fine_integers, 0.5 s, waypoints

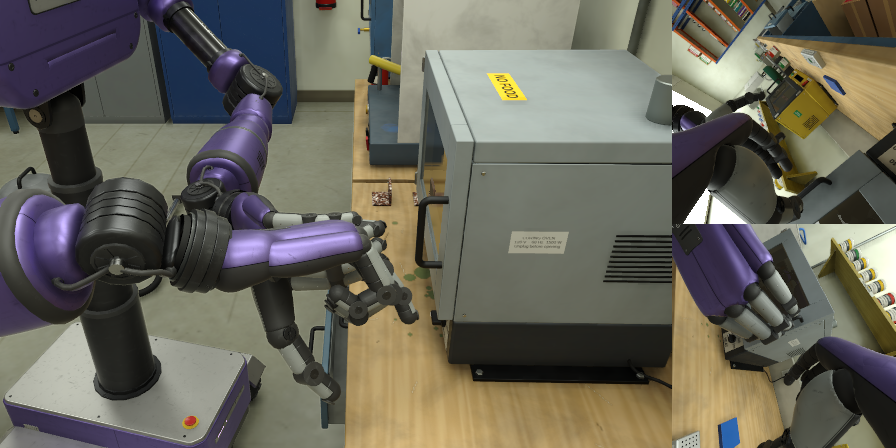R 881 -557 241, 57 -7 -82, 53 79 30, 81, tips 26 9 218, 26 154 220, 10 77 130, -17 71 116, -37 69 104. L 844 -348 258, 96 21 17, -21 98 0, 49, tips 26 -44 217, 37 -120 219, 7 -120 219, -22 -121 213, -48 -125 192. Camera 988 -1104 772, -22 82 -53, 97 25 -1
88057,-55702,24106,8443,23974,1717,8079,2646,857,21761,2622,15444,21955,1035,7668,12976,-1744,7061,11588,-3730,6868,10405,84360,-34765,25768,-1472,13934,1758,4950,2609,-4410,21749,3658,-11960,21910,717,-11999,21903,-2212,-12085,21258,-4811,-12481,19155

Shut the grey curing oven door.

88042,-55679,24116,8440,23972,1715,8072,2640,880,21762,2622,15440,21957,1082,7641,12924,-1754,7074,11547,-3678,6862,10412,84177,-34755,25762,-1540,13891,1819,4942,2600,-4407,21737,3653,-12046,21918,716,-12054,21916,-2216,-12091,21254,-4775,-12421,19151
